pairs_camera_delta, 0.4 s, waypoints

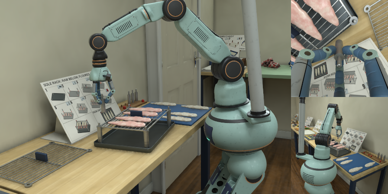R -187 16 1345, 4 97 23, -100 4 2, 14, tips 0 -16 145, 13 7 145, -12 7 145. Base. Camera 495, -4 -97 -23

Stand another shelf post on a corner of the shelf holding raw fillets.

position x=-14 y=+13 z=-60 rotation rx=-0.4 ry=+0.0 rz=+0.1 grip=-14 thumb thumb_x=+0 thumb_y=+14 thumb_z=-7 index index_x=-17 index_y=-10 index_z=-10 middle middle_x=+17 middle_y=-10 middle_z=-10 | base forward=+0 left=+0 turn_left=+0.0
